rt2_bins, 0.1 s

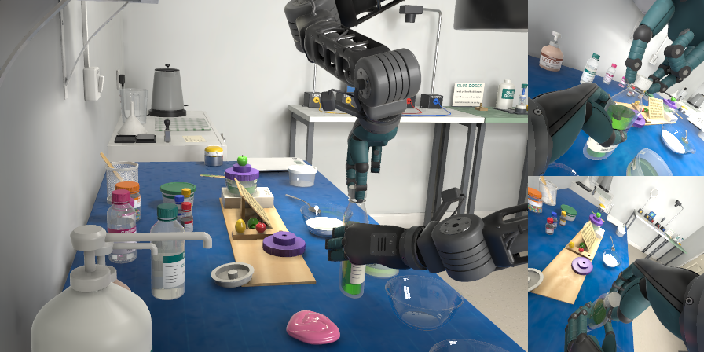R 291 41 185, 0 0 -100, -21 -98 0, 23, tips 14 23 124, 23 61 125, 7 61 125, -10 43 55. L 291 43 90, -4 -89 -46, -99 9 -10, 33, tips 16 -23 124, 21 -71 125, 4 -71 125, -12 -69 121. Base. Camera 584 889 433, -15 -96 -25, -99 14 3

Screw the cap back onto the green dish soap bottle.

0 128 128 127 128 128 128 234 128 128 128 128 128 128 128 128 128 128 128 128 128 128 128 128 128 128 207 128 128 128 128 128 128 128 128 128 128 128 128 128 128 128
